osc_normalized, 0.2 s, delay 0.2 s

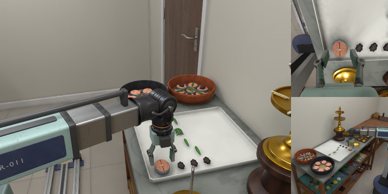R 276 -552 53, 0 0 -100, 0 -100 0, 61. Base. Camera -326 -384 647, 86 -17 -48, -21 -98 -3

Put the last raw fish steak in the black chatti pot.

[-0.001, -0.009, -0.094, 0.000, 0.000, 0.000, -0.28, 0.000, 0.000, 0.000]
